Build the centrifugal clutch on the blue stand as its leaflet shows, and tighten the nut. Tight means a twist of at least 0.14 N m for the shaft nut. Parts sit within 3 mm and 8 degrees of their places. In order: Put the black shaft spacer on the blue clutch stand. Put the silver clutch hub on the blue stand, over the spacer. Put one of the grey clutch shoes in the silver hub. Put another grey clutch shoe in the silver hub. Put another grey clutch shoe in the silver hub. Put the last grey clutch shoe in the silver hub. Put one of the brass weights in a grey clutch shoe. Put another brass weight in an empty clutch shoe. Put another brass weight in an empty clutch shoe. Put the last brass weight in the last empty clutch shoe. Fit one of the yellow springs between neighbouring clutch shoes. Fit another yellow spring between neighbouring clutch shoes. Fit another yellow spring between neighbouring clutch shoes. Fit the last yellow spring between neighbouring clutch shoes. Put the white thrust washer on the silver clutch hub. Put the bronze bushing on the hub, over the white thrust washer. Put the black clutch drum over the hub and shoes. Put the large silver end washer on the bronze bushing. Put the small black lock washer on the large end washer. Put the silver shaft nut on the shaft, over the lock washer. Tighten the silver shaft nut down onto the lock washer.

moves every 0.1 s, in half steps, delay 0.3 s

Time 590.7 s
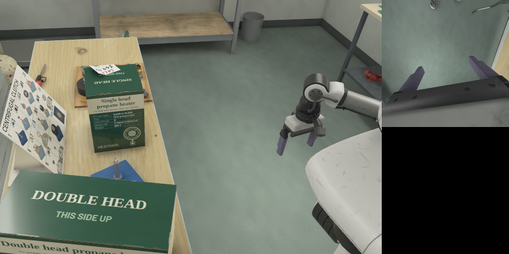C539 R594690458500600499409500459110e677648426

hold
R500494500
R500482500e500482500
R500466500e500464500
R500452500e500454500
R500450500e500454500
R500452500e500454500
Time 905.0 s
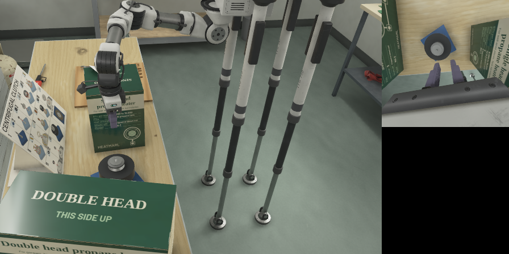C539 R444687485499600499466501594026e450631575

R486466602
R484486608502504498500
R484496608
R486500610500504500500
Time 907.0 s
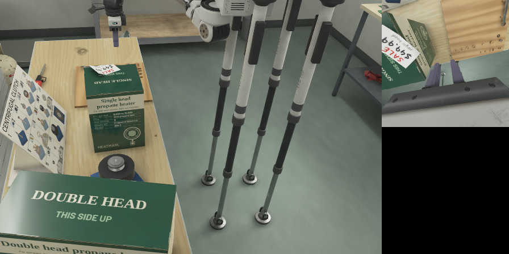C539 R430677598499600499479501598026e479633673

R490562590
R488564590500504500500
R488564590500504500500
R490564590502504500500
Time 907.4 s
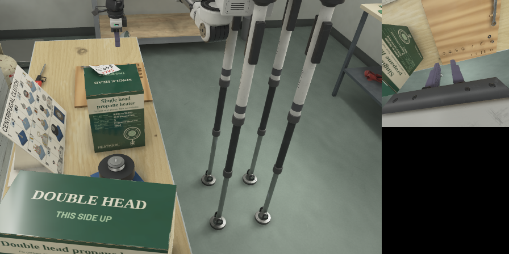C539 R428690618500600499481501598026e491642682

R490562590502504500500
R490562590500504500500e538538517
R490562588500504500500e536540515
R490564588500504500500e528536513
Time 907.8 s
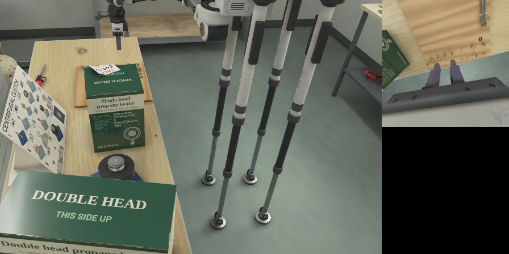C539 R426704637500600500484500599026e500649687

R490564590
R488564590502504500500
R490564588502504500500
R490570582500504500500
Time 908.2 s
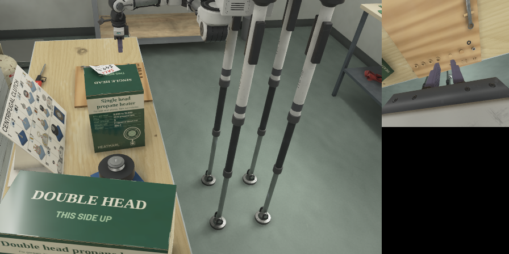C539 R423717656500600499487501599026e507657690

R493576574500504500500
R495580552
R495580530502502502500
R498570512
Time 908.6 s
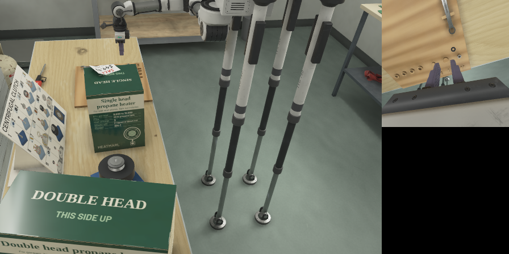C539 R421732674500600499490501599026e509664690

R500556504500502500500
R500538502e496528494
R500522500e498520496
R500510500
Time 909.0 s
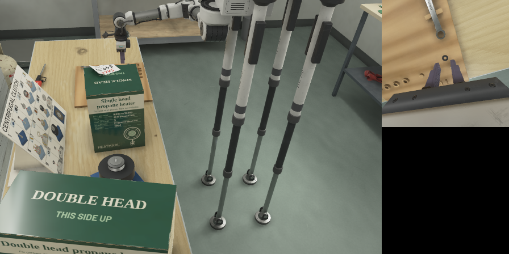C539 R421747679500600499491501600026e508671689

hold
hold
hold
hold
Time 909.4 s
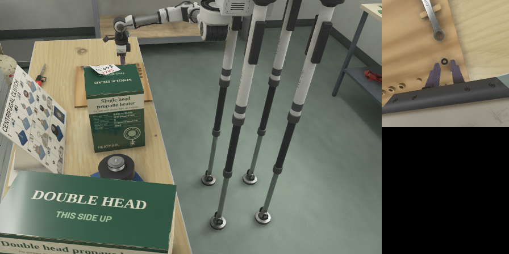C539 R421750679500600499492501600026e508674688

R498502498
R498506498
R498510498
R498512498
R498512498
R500512498502500502500
R500510498
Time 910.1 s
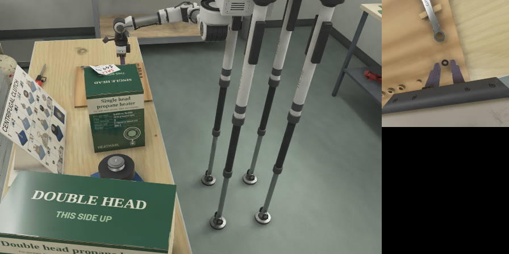C539 R420752678500600499492501600026e507675688

R500506500
hold
hold
R500500500500500500482
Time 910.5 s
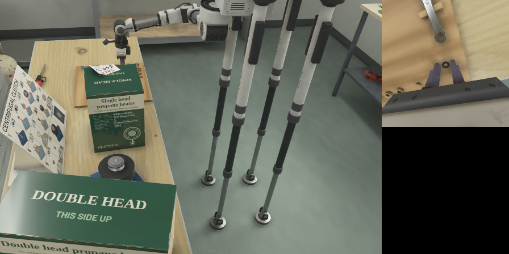C539 R420754678499600500492500600026e508676688

hold
hold
hold
hold
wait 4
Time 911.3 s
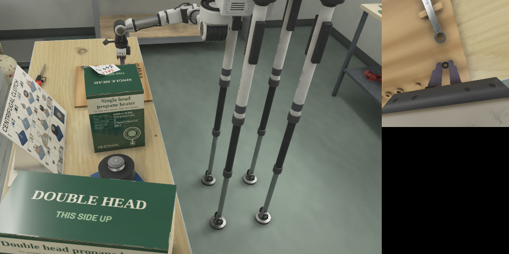C539 R420754678499600500492500600017e508676688

hold
R500490500
R500474500
R500452500500498500500
R502432498500496500500
R502412486500492500500
R503402470500486498500
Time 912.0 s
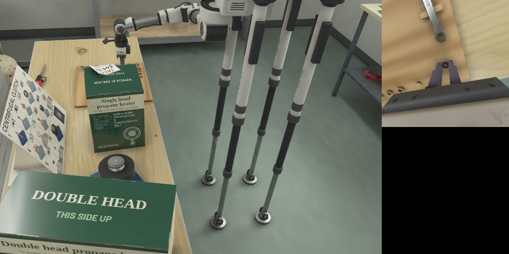C539 R420750678499600500491500600017e508673689

R505406446498484498500
R507418426498484500500
R510428414500484500500
R510432410500482500500e482476496
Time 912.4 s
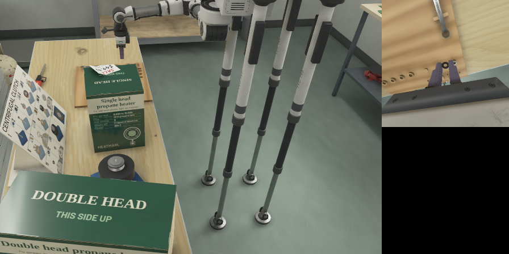C539 R421731673499600500484499599017e509663690

R510436408498482500500e476476496
R512436408498484500500
R512436408500484500500
R510436406500484500500
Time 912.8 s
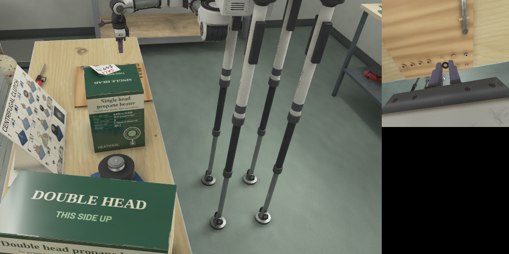C539 R423716655499600500471499596017e506656689

R510436406498484498500
R510434406498482498500
R512434408500482500500
R512436408500484500500
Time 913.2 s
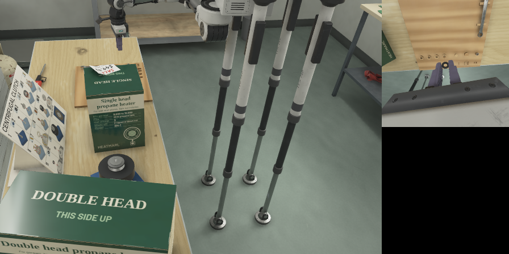C539 R426702635499600500460499592017e498648686

R512436408498484500500
R512436406498484500500e447468461
R512440402500482500500e441468453
R512448400500482500500
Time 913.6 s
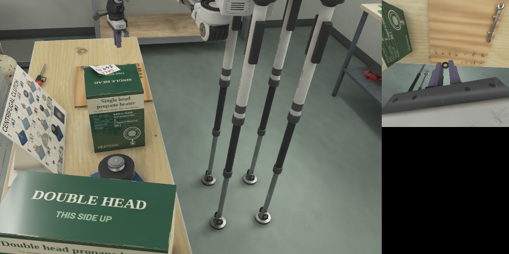C539 R428688615499600500449500586017e487639680

R512462394498484500500
R512478390498484500500
R512490388500484500500
R514496386500484500500
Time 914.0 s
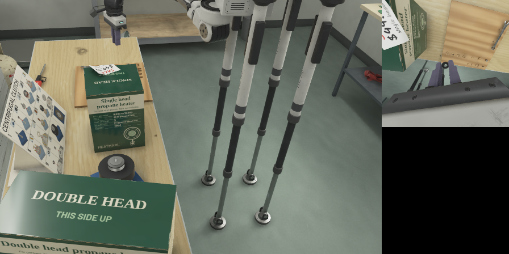C539 R431676594499600500438499579017e475632669

R514500386500484500500
R514500388498482500500
R514500388498482500500
R514500386498484500500
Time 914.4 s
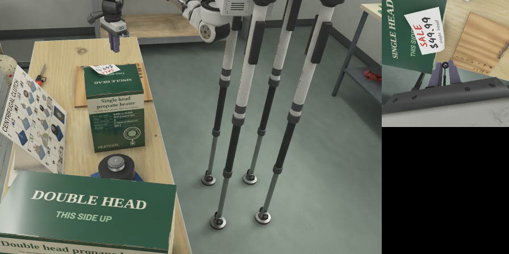C539 R434674570499600500429499571017e461628651

R514502386500484500500e458500399
R516502388500484502500
R516502388500484502500
R514500386498482500500
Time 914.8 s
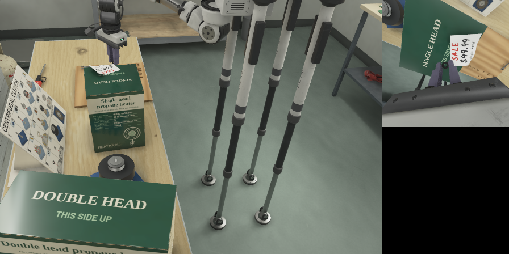C539 R437674545500600499421500561017e451627631

R514500386498482500500
R514502388498484500500
R514506388500484500500
R514514390500484500500
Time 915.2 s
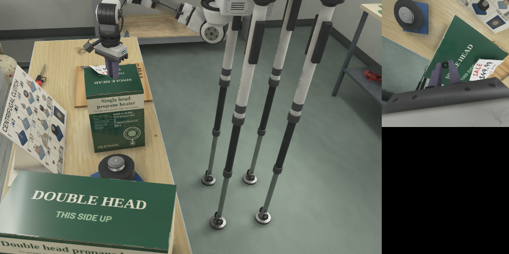C539 R440674521500600499414500550017e447626607

R514536398498484502500
R512560410498482502500
R510578424500482500500
R507590432500484500500
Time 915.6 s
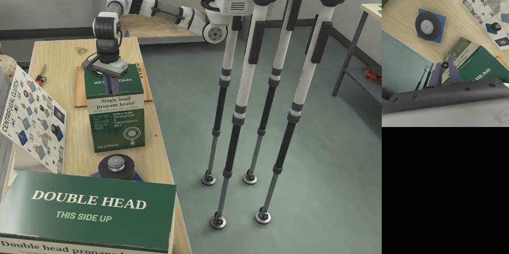C539 R443676497500600500408500540017e448629584

R507598440498484500500
R505600446498484500500
R503598460498484500500
R503592474498486502500
